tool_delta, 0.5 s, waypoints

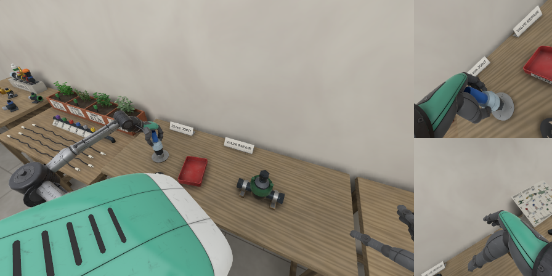R 366 432 175, -19 37 91, 91 -28 31, 96, tips 15 -12 123, 21 106 124, 4 106 125, -13 107 122, -28 104 102. L -276 634 670, -1 100 1, -54 0 -84, 35, tips 14 -22 124, 24 -72 125, 6 -72 125, -9 -40 58, -21 -40 53. Base. Camera 748, -2 68 73, 100 4 0

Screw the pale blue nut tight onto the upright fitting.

R499501500500500500500 L500500502501500620485t502482496i499512497m500510497r499498498l500498498 B500500500
